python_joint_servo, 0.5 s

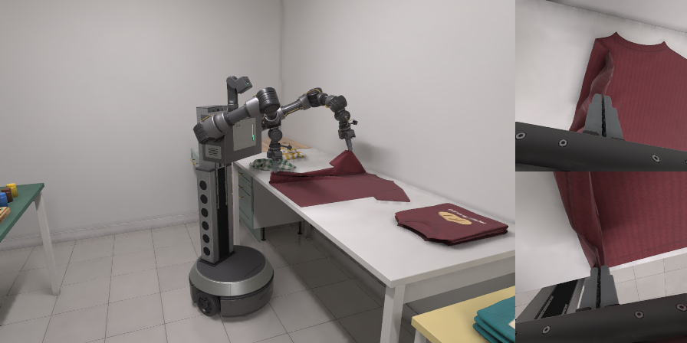R joints 119 -12 -107 122 -56 12 -9, 315 40 924, 0 0 -100, 80 -61 0, 2. L joints 121 37 -123 86 -81 7 5, 608 425 1021, 20 25 -95, 79 -61 0, 2. Torso joints 677. Base. Camera 1308 -1544 1440, -55 79 -27, 82 57 -1
right.servo_j([2.075, -0.215, -1.869, 2.130, -0.971, 0.207, -0.156])
right.gripper.move(0.002)
left.servo_j([2.119, 0.653, -2.141, 1.496, -1.422, 0.116, 0.095])
left.gripper.move(0.002)
torso.move(0.677)
base.move(0.000, 0.000, 0.000)

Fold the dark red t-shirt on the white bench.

right.servo_j([2.079, -0.272, -1.854, 2.065, -0.972, 0.236, -0.228])
right.gripper.move(0.001)
left.servo_j([2.177, 0.770, -2.183, 1.591, -1.450, 0.093, 0.141])
left.gripper.move(0.001)
base.move(0.000, 0.000, -0.060)
